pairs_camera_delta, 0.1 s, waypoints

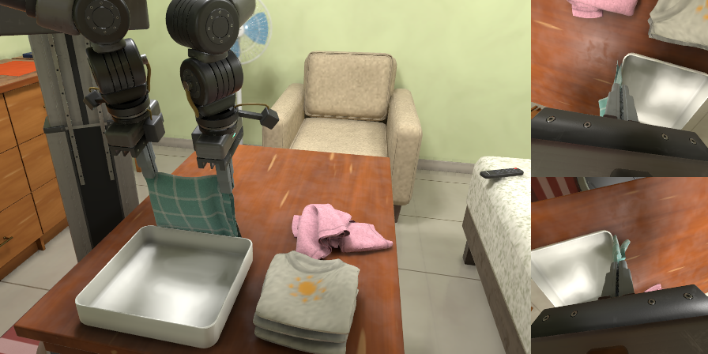R -217 -13 772, 6 76 65, 23 -64 73, 2. L -70 14 748, 5 80 60, -23 59 -77, 2. Camera 510, 0 -90 -44

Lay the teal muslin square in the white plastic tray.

R: position x=-4 y=+21 z=-15 rotation rx=+0.4 ry=+1.4 rz=+0.4 grip=-2 | L: position x=-9 y=+22 z=-16 rotation rx=-1.0 ry=+0.6 rz=+1.3 grip=-2
